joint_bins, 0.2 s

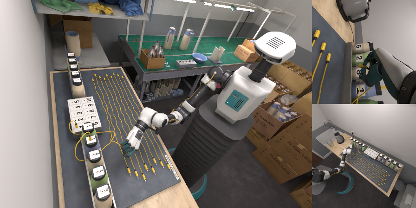R joints 28 5 95 20 -57 -57, 658 -235 146, 64 -25 -72, 62 72 30, 0, tips 19 36 106, 19 57 108, 7 45 62, -10 43 56, -22 42 51. Torso joints 427. Base. Camera 925 40 870, -62 -39 -68, -68 70 21

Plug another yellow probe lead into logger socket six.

124 142 135 151 130 87 0 128 128 128 128 128 128 128 128 128 128 128 128 128 128 128 128 128 128 128
